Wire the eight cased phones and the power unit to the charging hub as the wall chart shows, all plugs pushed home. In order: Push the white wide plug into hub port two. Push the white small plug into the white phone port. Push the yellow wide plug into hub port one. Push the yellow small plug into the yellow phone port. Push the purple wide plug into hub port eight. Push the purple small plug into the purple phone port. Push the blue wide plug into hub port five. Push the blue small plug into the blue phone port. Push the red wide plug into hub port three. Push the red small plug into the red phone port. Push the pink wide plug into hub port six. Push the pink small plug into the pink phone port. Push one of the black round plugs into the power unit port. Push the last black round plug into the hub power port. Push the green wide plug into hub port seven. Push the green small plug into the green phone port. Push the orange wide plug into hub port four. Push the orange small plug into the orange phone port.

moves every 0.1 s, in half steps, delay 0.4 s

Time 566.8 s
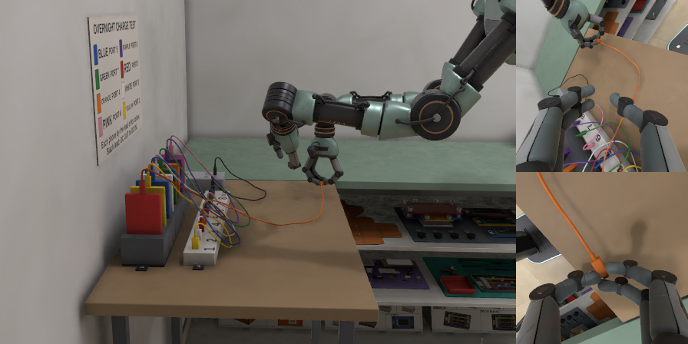C516 R548624656500600498416501554000t500490629i512512631m488502627e626557645 L518589596511569571545561434021t500520646i512482647m488482647e590550539

R469466447464504503500t500505497i500489494 L491500522
R469468447466504506500t500504499i500490495m500501501 L491500522
R469468447466504506500t500504498i500490494 L493500523
R472466446466504506500 L493500523
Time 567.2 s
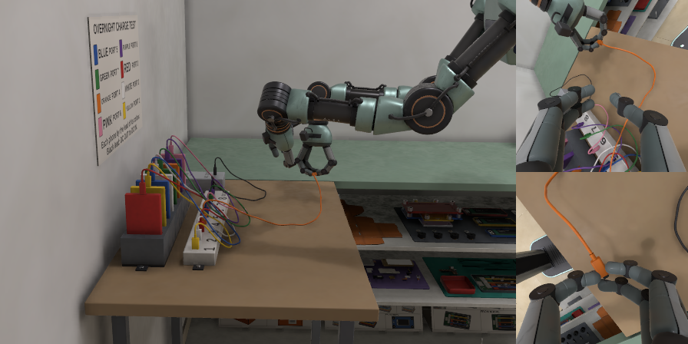C516 R541615644497598478417510555000t500490629i512512631m488502627e622554645 L516590601511569571545561434021t500520646i512482647m488482647e588548542

R470466445466504506500t500506497i500489494m500499500 L491500522
R472468446466504504500i500488493 L491500522
R472470450468504505500t500504498i500490494m500501500 L493500519
R480476462475504503500t500505498i500489494m500500501 L497498514
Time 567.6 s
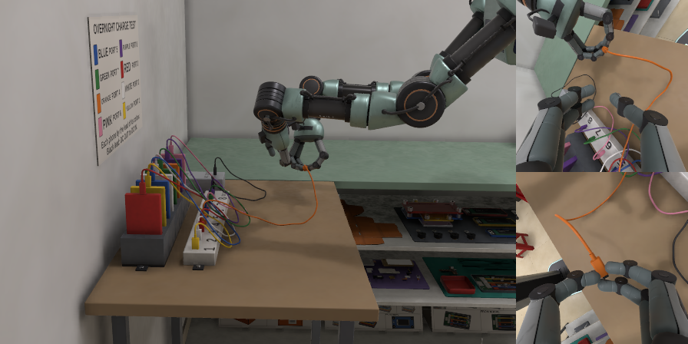C516 R533608632493589454418521553000t500489629i512512631m488502627e616551647 L514591606511569571545561434021t500520646i512482647m488482647e585545546

R490484475484502502500t500504498i500490494m500501501 L498498510
R498492489
hold
hold
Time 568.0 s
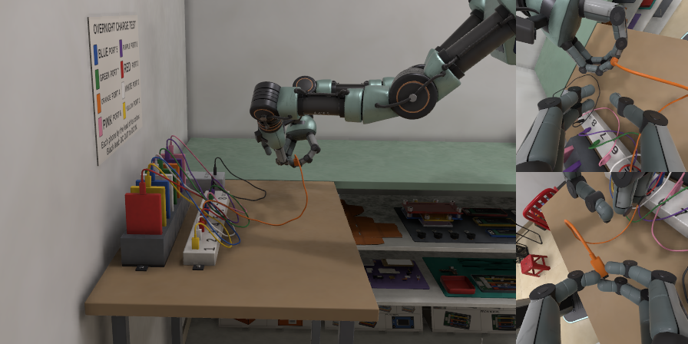C516 R526601620489575434419531549000t500490629i512512631m488501627e612547648 L511591611511569571545561434021t500520646i512482647m488482647e582541549

hold
hold
hold
hold
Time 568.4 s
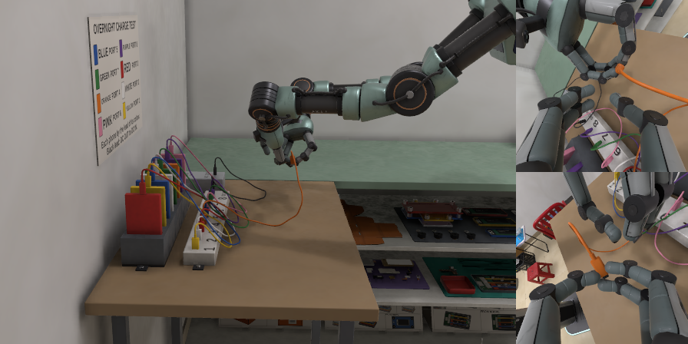C516 R524599617488570429419534548000t500489629i512512631m488501628e610546648 L511591613511569571545561434021t500520646i512482647m488482647e581540550

L511498498499494502500
L522498498501488503500
R504496500 L536498497503482503500
L541498494502476505500
L542500497502476505500
L537500499503478503500
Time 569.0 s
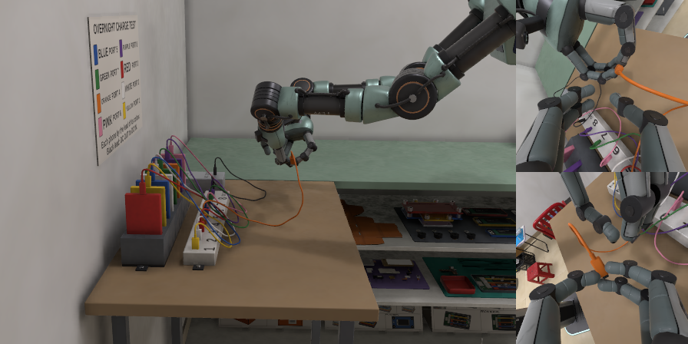C516 R524599617488570429419534548000t500489629i512512631m488501628e610546648 L512591612508569571546561435021t500520646i512482647m488482647e583542549

L525502501503484503500
L512504502t500495500i500505500m500504500
L507504505500498500500t500494500i500506500m500505500
L505504504t500494500i500506500m500505500
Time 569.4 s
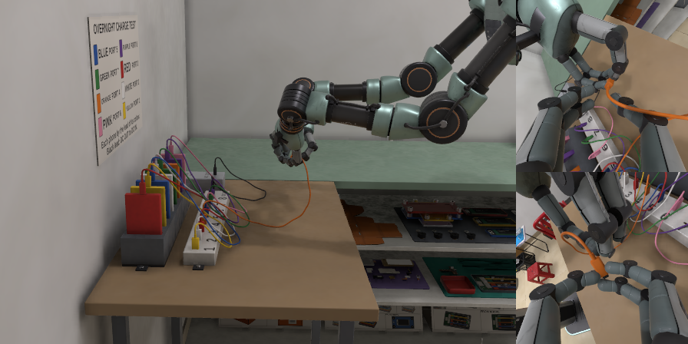C516 R525599617488570429419534548000t500489629i512512631m488502628e610546648 L520591612494568573554564445021t500520646i512482647m488482647e598554548

L503502503t500494500i500506500m500505500
L504502501t500494500i500506500m500505500
Rt500503499i500489493 L504500501t500494500i500506500m500505500
L504500501t500499499i500501499m500505499
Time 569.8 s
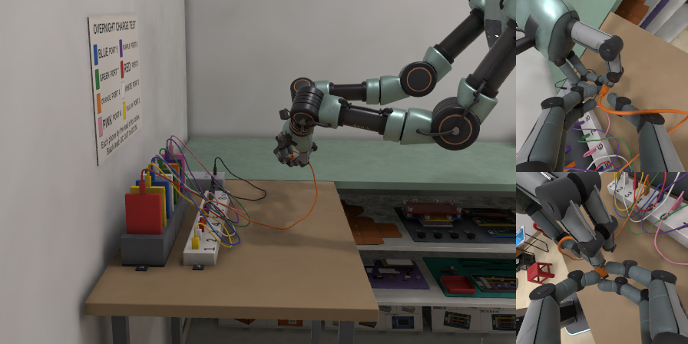C516 R524599617488570429419534548000t500489629i512512631m488502628e610546648 L522593612489568573557564449012t500515646i512486647m488485647e605557549

Lm500505500
L502500501m500505500
L502500501m500505500
Lm500505500
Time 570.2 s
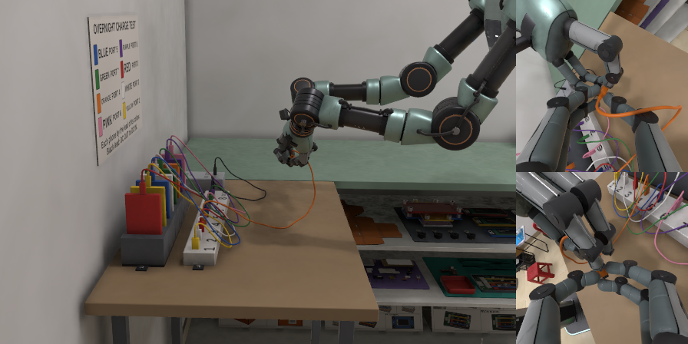C516 R525599617487570430419534548000t500489629i512512631m488502628e610546648 L522593613489568573557565449003t500510647i512490648m488491647e606557549

L504500501t500494498i500505498m500504498
Lt500482491i500515494m500512493
Lt500472483i500523488m500519487
L501500503t500472482i500525487m500520488
